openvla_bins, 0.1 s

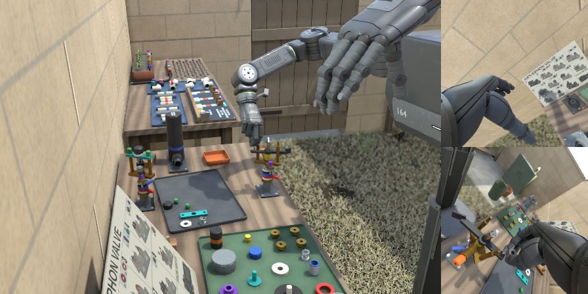R 98 -17 1236, -9 92 37, 30 38 -87, 10, tips 13 29 104, 20 50 105, 5 53 105, -8 35 47, -18 35 42. L 157 -57 445, 3 91 40, 96 -14 25, 81, tips 13 10 103, 18 -89 104, 3 -90 105, -11 -90 102, -24 -88 86. Base. Camera 1522, -3 -91 -40

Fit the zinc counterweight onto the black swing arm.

129 129 129 128 128 128 0 128 128 128 128 128 128 128 128 128 128 128 128 128 128 128 128 128 128 128 128 128 255 128 128 128 128 128 128 128 128 128 128 128 128 128 128 128 128 128 128
